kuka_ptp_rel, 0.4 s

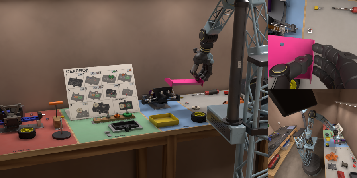R joints -32 11 -21 126 8 29 83, 604 122 1078, 26 6 -96, 21 -98 0, 0, tips 0 -10 175, 30 7 177, 0 10 178, -30 8 177. Torso joints 521. Base. Camera -1637 955 1720, 94 -18 -29, -19 -98 0

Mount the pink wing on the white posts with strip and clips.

PTP_REL {A1 -8.15, A2 2.94, A3 1.57, A4 -4.41, A5 -4.92, A6 9.76, A7 12.81}
SET_index({index_x 0.0, index_y 1.5, index_z 1.0})
SET_middle({middle_x 0.0, middle_y -0.8, middle_z -0.9})
SET_ring({ring_x 0.0, ring_y 0.5, ring_z 1.2})
